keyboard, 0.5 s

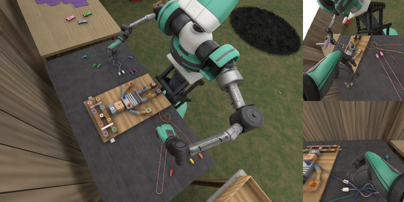R -159 818 747, 15 78 -61, -96 -4 -29, 8, tips 21 30 124, 21 63 126, 5 45 116, -9 33 67, -20 34 60. L 136 706 176, -21 98 0, 4 0 -100, 9, tips 21 -30 124, 21 -63 125, 5 -44 116, -9 -33 67, -20 -34 60. Base. Camera 928, 11 88 46, 99 -12 0

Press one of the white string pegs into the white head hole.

R> d5 w3 i1 l2
